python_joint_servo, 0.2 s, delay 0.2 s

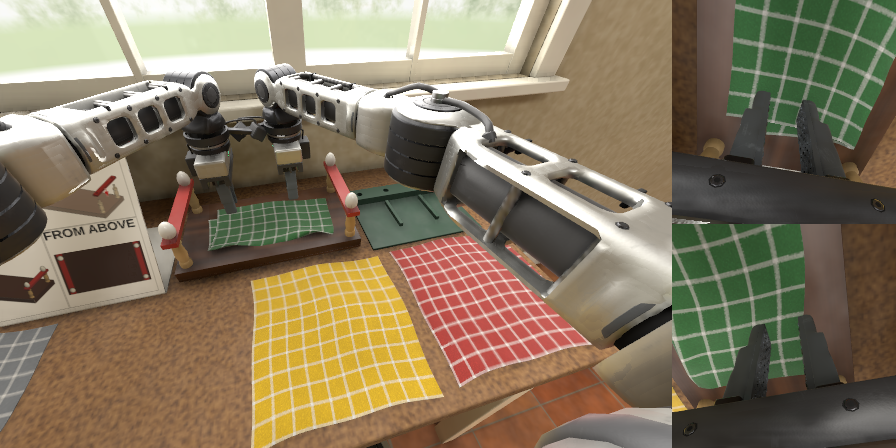R joints 90 1 -89 30 88 -91 -57, 609 -83 72, 0 0 -100, 100 -7 0, 24. L joints 92 -1 -94 35 94 -89 -58, 593 46 77, 0 0 -100, -100 6 0, 23. Torso joints 305. Base. Head -18 42. Camera 119 -26 405, 71 -23 -67, -31 -95 0
right.servo_j([1.567, 0.010, -1.545, 0.520, 1.544, -1.581, -0.995])
right.gripper.move(0.024)
left.servo_j([1.603, -0.011, -1.635, 0.614, 1.644, -1.556, -1.011])
left.gripper.move(0.023)
torso.move(0.305)
base.move(0.000, 0.000, 0.000)
head.move(-0.315, 0.734)

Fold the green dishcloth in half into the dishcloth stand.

right.servo_j([1.521, -0.007, -1.546, 0.483, 1.523, -1.539, -1.013])
